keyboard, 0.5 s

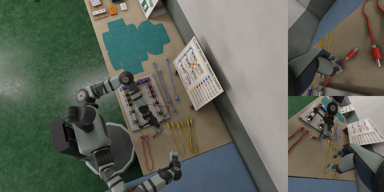R 116 1421 107, 0 100 1, 11 -1 99, 13, tips 13 22 105, 13 58 106, 5 36 63, -8 34 55. L 37 1590 306, 0 100 0, -80 0 60, 4, tips 13 -28 104, 13 -50 105, 6 -37 58, -8 -34 52. Base. Camera 2408, -4 94 34, 100 4 0

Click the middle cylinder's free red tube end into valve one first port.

L> r32 z9 index 0 -1 0 middle 0 0 1 ring 0 0 2
